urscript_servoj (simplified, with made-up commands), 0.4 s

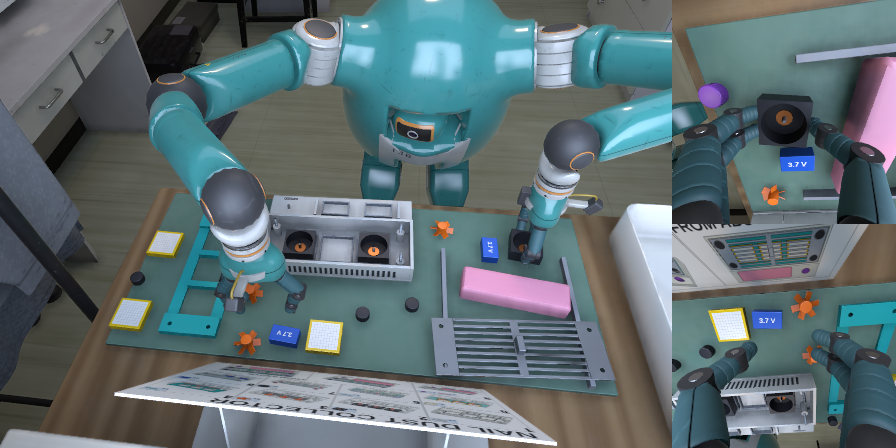R joints 119 67 -70 79 -82 99 -48, 602 -248 890, -1 1 -100, -3 -100 -1, 60, tips 0 -39 145, 12 38 146, -12 38 146. L joints 137 80 -99 130 -74 77 66, 399 184 834, -4 1 -100, 99 -16 -4, 49, tips 0 33 145, 12 -33 146, -12 -33 146. Torso joints 321. Base. Camera 966 -76 1519, -64 -10 -76, -11 99 -3
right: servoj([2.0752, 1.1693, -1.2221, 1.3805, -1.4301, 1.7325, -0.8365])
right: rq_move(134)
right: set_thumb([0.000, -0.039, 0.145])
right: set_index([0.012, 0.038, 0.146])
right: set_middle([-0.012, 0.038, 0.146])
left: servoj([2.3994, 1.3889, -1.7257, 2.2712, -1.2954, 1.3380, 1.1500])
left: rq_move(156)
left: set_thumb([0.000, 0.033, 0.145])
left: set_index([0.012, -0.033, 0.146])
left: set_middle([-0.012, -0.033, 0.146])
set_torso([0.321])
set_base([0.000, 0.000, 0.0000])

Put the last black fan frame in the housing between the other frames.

right: servoj([2.0370, 1.1331, -1.2396, 1.2198, -1.4807, 1.6914, -0.9697])
right: rq_move(132)
right: set_index([0.012, 0.039, 0.146])
right: set_middle([-0.012, 0.039, 0.146])
left: rq_move(186)
left: set_thumb([0.000, 0.001, 0.133])
left: set_index([0.012, -0.007, 0.140])
left: set_middle([-0.012, -0.007, 0.140])
set_base([0.000, 0.000, 0.0001])
